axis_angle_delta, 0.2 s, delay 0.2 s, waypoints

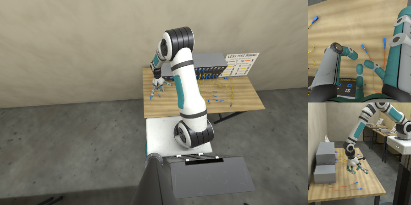R 507 88 120, -27 -15 -95, 84 45 -31, 24, tips 0 -20 133, 112 -37 130, 12 16 133, -11 16 133, -111 -36 131. Base. Camera 2 181 950, 41 -3 -91, -8 -100 0

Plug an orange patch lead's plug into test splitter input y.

position: 0.1 0.2 -0.9; rotation: -0.97 0.12 0.20 0.1; gripper: 2.4; thumb: 0.0 0.0 0.0; index: 0.1 0.0 -0.2; middle: 0.0 0.0 0.0; ring: 0.0 0.0 0.0; little: -0.3 -0.1 -0.3
base: 0.0 0.0 0.0
